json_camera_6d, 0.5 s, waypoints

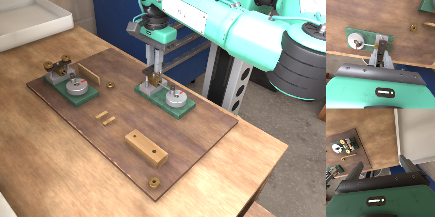R -423 -407 768, -5 74 67, -68 -51 52, 110. L -25 -124 745, -5 74 67, -73 -48 48, 19. Camera 518, 5 -74 -67
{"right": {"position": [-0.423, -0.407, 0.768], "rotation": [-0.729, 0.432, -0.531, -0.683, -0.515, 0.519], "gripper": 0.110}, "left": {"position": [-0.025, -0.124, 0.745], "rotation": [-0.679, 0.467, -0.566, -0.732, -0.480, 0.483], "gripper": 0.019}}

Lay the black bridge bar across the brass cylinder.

{"right": {"position": [-0.423, -0.406, 0.768], "rotation": [-0.729, 0.431, -0.532, -0.683, -0.515, 0.518], "gripper": 0.110}, "left": {"position": [-0.025, -0.122, 0.747], "rotation": [-0.676, 0.471, -0.566, -0.735, -0.477, 0.482], "gripper": 0.000}}
